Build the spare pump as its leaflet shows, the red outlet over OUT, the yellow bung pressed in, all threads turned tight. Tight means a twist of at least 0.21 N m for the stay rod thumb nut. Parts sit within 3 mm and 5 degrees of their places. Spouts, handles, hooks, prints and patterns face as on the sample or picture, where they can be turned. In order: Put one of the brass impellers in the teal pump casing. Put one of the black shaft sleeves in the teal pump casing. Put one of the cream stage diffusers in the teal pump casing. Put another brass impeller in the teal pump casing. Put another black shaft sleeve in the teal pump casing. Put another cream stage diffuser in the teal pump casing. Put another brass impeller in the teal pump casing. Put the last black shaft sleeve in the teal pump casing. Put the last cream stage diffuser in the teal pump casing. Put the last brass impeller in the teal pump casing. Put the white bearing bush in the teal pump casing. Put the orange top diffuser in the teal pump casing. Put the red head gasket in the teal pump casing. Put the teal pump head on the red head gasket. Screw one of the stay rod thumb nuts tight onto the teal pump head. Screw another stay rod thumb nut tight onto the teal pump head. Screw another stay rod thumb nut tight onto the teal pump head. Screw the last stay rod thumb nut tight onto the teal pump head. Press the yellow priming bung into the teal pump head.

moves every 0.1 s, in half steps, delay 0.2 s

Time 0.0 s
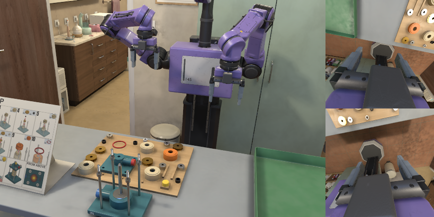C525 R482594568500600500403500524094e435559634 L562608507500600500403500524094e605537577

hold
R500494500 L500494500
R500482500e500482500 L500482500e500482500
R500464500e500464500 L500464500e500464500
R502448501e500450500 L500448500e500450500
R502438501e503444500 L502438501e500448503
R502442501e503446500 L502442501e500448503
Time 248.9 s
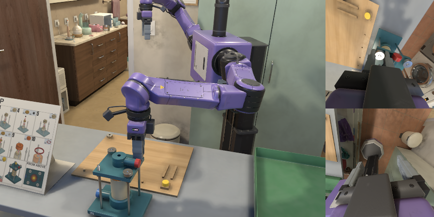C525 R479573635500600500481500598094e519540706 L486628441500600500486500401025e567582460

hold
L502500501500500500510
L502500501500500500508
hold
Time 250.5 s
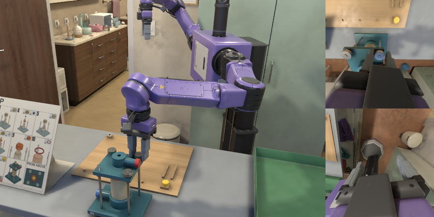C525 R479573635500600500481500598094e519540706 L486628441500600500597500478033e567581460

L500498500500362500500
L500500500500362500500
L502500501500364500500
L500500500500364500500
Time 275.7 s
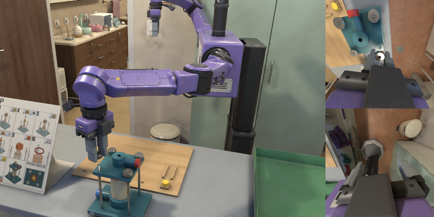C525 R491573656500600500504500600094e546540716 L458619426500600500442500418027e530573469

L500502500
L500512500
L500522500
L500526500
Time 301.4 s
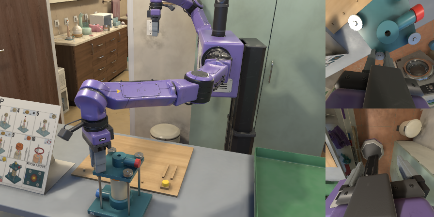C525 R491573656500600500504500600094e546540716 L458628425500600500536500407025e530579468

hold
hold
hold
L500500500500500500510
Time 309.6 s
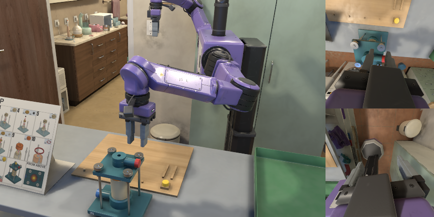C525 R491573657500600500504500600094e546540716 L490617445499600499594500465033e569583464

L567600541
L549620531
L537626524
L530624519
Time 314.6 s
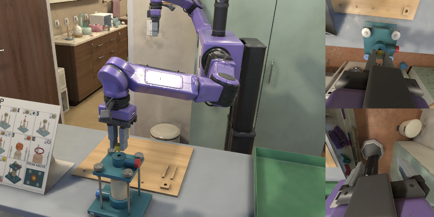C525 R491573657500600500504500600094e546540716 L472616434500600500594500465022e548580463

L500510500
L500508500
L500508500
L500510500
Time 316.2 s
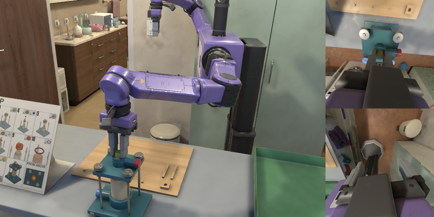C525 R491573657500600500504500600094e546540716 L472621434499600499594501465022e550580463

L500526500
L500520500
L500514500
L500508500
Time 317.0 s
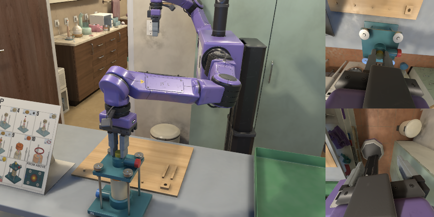C525 R491573657500600500504500600094e546540716 L472621434499600500594500465022e550580463

hold
L500498500500500500523
hold
hold
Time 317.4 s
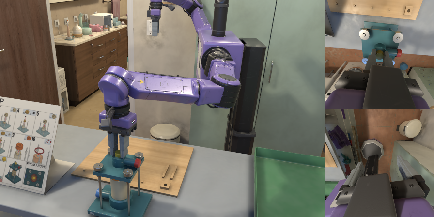C525 R491573657500600500504500600094e546540716 L472621434500600500594500465043e550580463

hold
L500484500
L500456503
L510436517
L530434544
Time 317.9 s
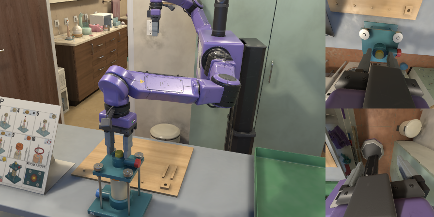C525 R491573656500600500504500600094e546540716 L472620433500600500594500465045e549580463

L547448568
L558470584
L558486584
L551496576
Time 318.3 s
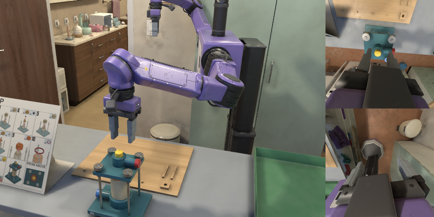C525 R491573657500600500504500600094e546540716 L477609442499600500594501465045e556581463

L536498556
L519500531
hold
hold
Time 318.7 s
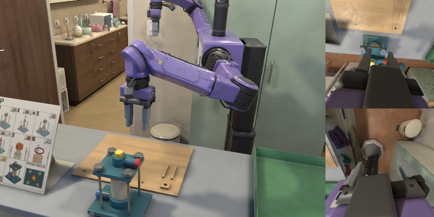C525 R491573657500600500504500600094e546540716 L485608454499600499594501465045e564582463

hold
hold
hold
hold
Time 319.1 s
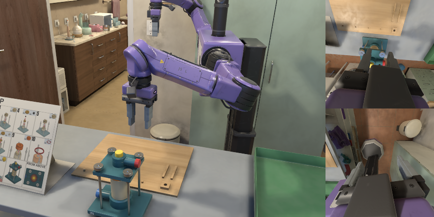C525 R491573656500600500504500600094e546540716 L486608454500600500594500465045e564582463

hold
hold
hold
hold
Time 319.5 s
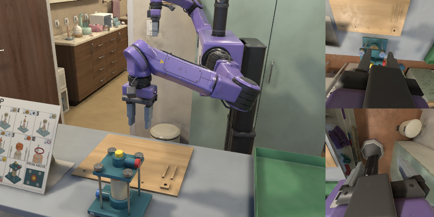C525 R491573657500600500504500600094e546540716 L486608454500600500594500465045e564582463

hold
hold
hold
hold
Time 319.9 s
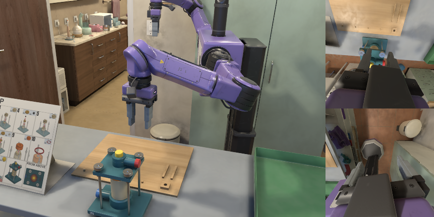C525 R491573657500600500504500600094e546540716 L486608454500600500594500465045e564582463

done
